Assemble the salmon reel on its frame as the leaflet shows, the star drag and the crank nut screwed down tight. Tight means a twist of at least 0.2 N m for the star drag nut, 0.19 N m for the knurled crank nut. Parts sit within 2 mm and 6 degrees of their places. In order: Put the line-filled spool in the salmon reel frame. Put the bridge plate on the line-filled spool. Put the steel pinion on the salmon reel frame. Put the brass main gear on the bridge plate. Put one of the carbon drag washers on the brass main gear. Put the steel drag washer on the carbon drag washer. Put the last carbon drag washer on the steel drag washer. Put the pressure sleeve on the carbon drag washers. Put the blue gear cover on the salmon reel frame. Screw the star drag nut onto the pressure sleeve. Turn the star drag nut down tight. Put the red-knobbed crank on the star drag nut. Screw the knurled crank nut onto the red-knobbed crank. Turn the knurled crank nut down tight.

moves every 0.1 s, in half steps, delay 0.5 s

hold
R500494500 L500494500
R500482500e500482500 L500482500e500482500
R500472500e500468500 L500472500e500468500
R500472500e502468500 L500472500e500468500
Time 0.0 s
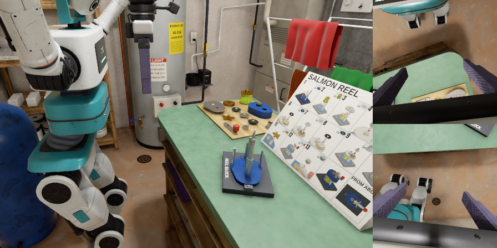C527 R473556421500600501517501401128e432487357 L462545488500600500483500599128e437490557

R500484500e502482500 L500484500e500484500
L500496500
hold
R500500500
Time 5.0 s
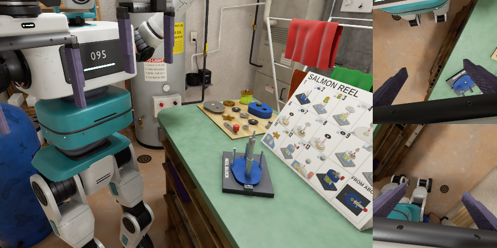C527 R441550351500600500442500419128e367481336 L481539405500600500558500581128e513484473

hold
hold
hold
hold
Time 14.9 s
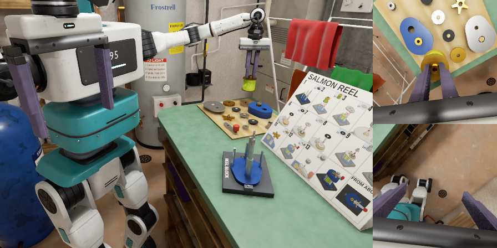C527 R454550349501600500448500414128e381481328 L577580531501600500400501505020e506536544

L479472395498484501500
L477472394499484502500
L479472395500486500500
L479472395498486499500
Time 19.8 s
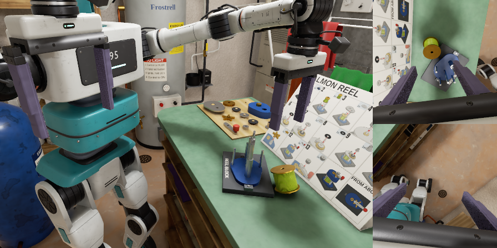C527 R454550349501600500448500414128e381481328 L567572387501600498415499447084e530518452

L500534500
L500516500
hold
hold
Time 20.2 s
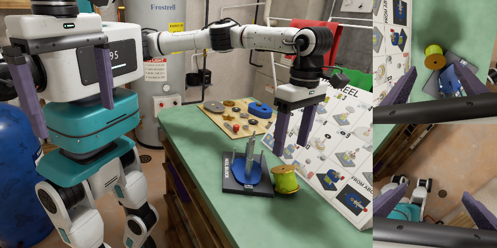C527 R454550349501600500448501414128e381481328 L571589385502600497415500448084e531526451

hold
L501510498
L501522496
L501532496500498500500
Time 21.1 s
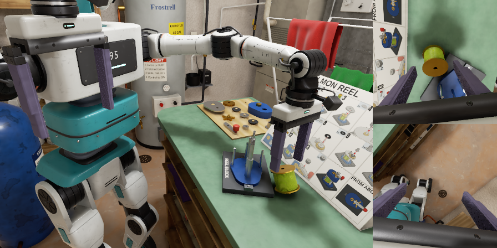C527 R454550349501600500448501414128e381481328 L571599384502600497415500448084e532531452

L501534496500496500500
L501526496
L500514500
hold
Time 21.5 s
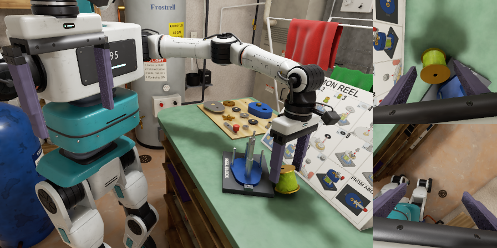C527 R454550349501600500448501414128e381481328 L571608383502600497416500445084e532536451

L502500501
hold
hold
L500500500500498500466
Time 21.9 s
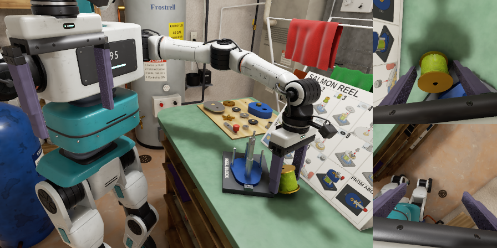C527 R454550349501600500448501414128e381481328 L572615383503600496418500443084e532539449

hold
L501500498500500500500
hold
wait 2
L499498502
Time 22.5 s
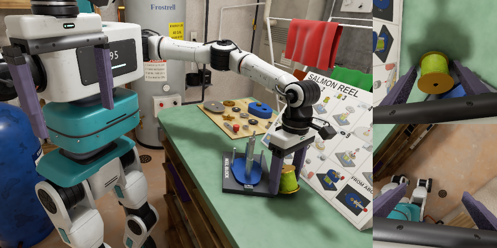C527 R454550349501600500448501414128e381481328 L572616383503600496418500443084e532540449

L499490502
L499476502
L498456501
L496440505
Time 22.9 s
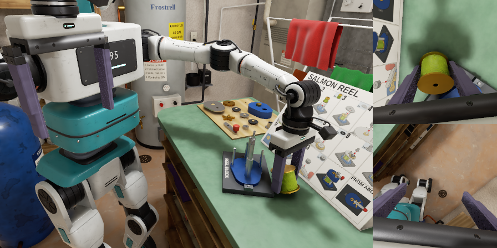C527 R454550349501600500448501414128e381481328 L572616383503600496418500443065e531540449

L496432505
L496432507
L496434507
L498438506
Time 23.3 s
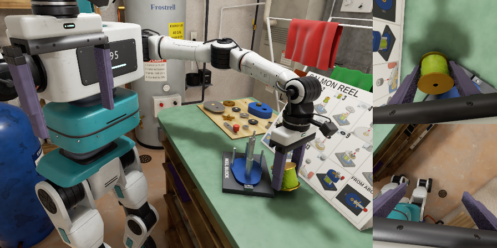C527 R454550349501600500448501414128e381481328 L572612383503600496418500443065e532539450

L499452504
L498468501
L498484499
hold
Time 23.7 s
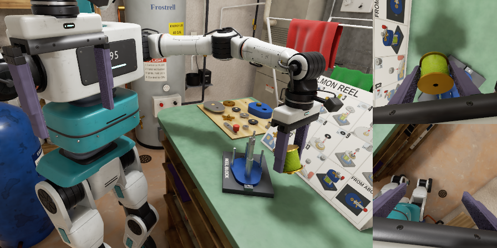C527 R454550349501600500448501414128e381481328 L571598384503600496418500443065e533531452

hold
L499498510496506499500
L494496521492514498500
L490492537486522496500
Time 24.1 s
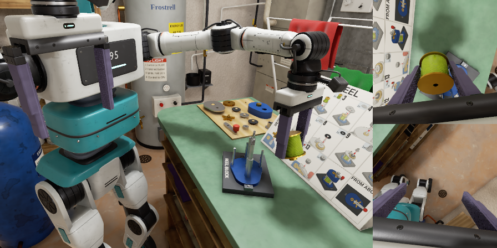C527 R454550349501600500448501414128e381481328 L571589385503600496418500443065e532526453

L487490546481528495500e521494612
L484488552479530494500e514496616
L481490553480530497500
L482490551480530497500
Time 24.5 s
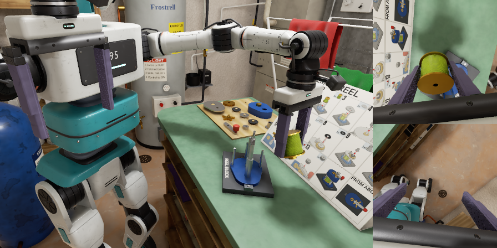C527 R454550349501600500448501414128e381481328 L570589386503600495416500446065e533526455

L482490549480532497500
L477492548480532497500
L471496544480530499500
L467498539479530501500
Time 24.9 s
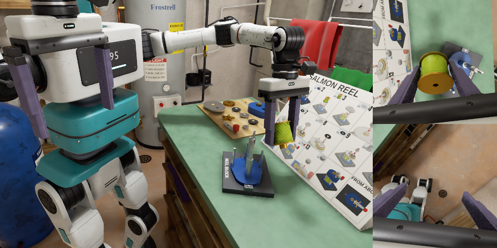C527 R454550349501600500448501414128e381482328 L567587396506598480407498464065e537525477

L463500536479530502500
L457502530478528504500
L451506526478528506500
L446508523477528508500
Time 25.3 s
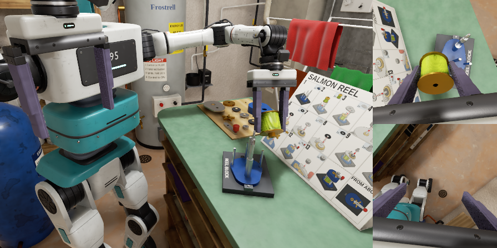C527 R454550349501600500448501414128e381482328 L563585407502593464401498488065e536529499

L443510520476528510500
L441510519478528511500
L441510519478528511500
L441510517476528510500
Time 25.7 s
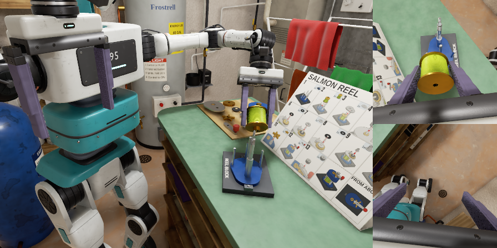C527 R454550349501600500448501414128e381482328 L554586414491586449401496511065e530535515

L441510517476528510500
L441510519476528510500e485508519
L440512521476528510500e488506513
L440514521476528510500
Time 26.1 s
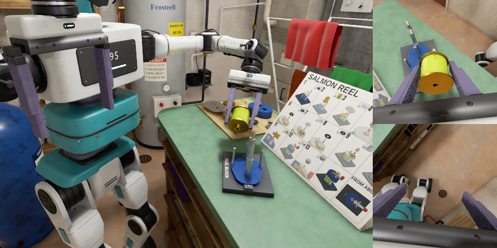C527 R454550349501600500448501414128e381482328 L541588419473575439406493532065e524540525

L440518523479528509500
L444534522481526507500
L454550518484522506500
L470558512488514505500
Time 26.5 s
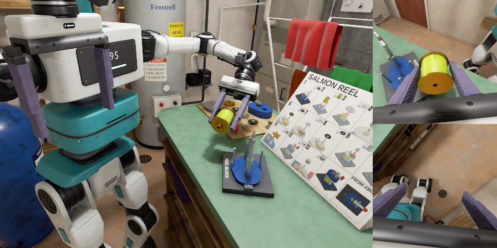C527 R454550349501600500448501414128e381482328 L528590423455560434415494553065e520543531

L483558510
L492546506
L495532503
L500518500
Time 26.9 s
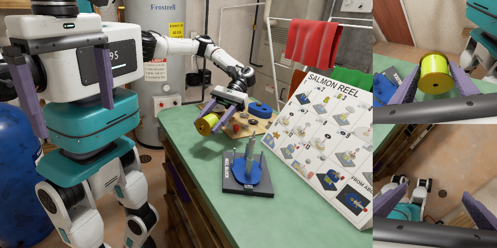C527 R454550349501600500448501414128e381482328 L517595427440548436426498567065e518546532

L500506500
hold
hold
L500504500
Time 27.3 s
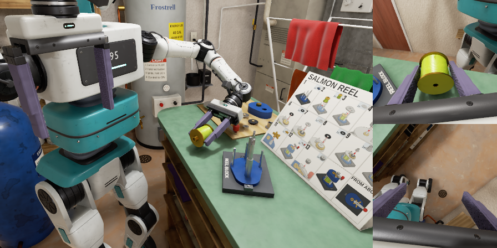C527 R454550349501600500448501414128e381482328 L512608429435543437431500572065e519551531

L500510500
L500514500
L500516500
L500516500
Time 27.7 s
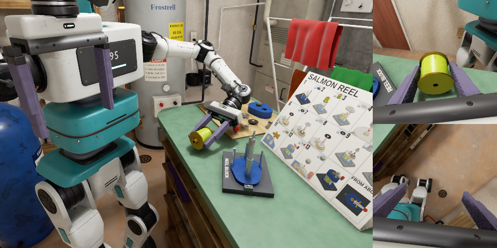C527 R454550349501600500448501414128e381482328 L512609429435543437430500572065e519551530

L500514500
hold
hold
L500502500500500500521
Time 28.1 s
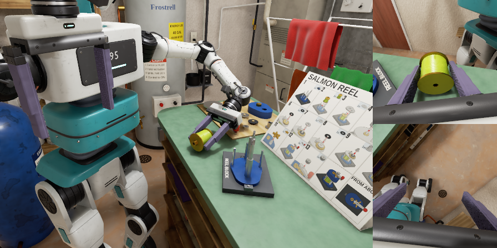C527 R454550349501600500448501414128e381482328 L512612429435543437431500572065e519552530

hold
hold
hold
hold
